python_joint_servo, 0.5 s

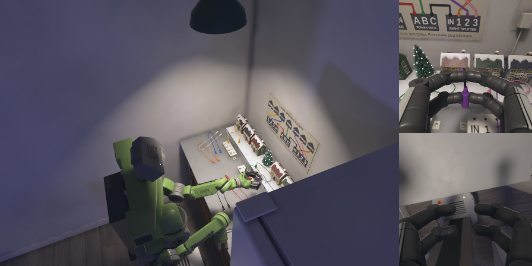R joints -5 -58 72 100 118 151 -137, 308 -177 50, 0 0 -100, -18 -98 0, 25, tips 18 -21 131, 18 20 130, -18 21 130, -18 -21 130. L joints -27 -10 43 86 129 61 -75, 659 25 211, 96 1 -27, 1 -100 1, 0, tips 18 5 132, 18 -5 130, -18 -10 130, -18 11 130. Torso joints 687. Base. Camera 81 -713 1532, 20 67 -71, 93 -35 -7
right.servo_j([-0.089, -1.008, 1.255, 1.744, 2.051, 2.634, -2.393])
right.gripper.move(0.025)
right.move_thumb(0.018, -0.021, 0.131)
right.move_index(0.018, 0.020, 0.130)
right.move_middle(-0.018, 0.021, 0.130)
right.move_ring(-0.018, -0.021, 0.130)
left.servo_j([-0.477, -0.169, 0.745, 1.494, 2.250, 1.060, -1.302])
left.gripper.move(0.000)
left.move_thumb(0.018, 0.005, 0.132)
left.move_index(0.018, -0.005, 0.130)
left.move_middle(-0.018, -0.010, 0.130)
left.move_ring(-0.018, 0.011, 0.130)
torso.move(0.687)
base.move(0.000, 0.000, 0.000)

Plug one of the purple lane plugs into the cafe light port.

right.servo_j([-0.090, -1.010, 1.255, 1.746, 2.051, 2.634, -2.393])
left.servo_j([-0.312, 0.139, 0.327, 1.253, 2.016, 0.430, -0.673])
left.move_thumb(0.019, -0.015, 0.114)
left.move_index(0.018, 0.023, 0.106)
left.move_middle(-0.018, 0.017, 0.108)
left.move_ring(-0.018, -0.016, 0.109)
